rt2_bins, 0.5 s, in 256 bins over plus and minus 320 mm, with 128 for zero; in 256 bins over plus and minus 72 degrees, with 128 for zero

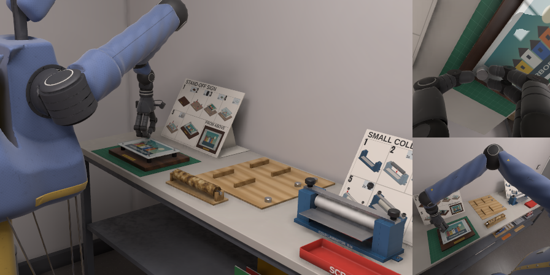R 729 294 61, 0 -1 -100, -88 -48 0, 25, tips 0 -24 158, 15 23 161, -15 23 160. Camera -678 -1639 766, 64 71 -29, 74 -67 1

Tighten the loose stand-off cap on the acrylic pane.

0 127 128 128 128 128 235 213 128 128 128 128 128 128 128 128 128
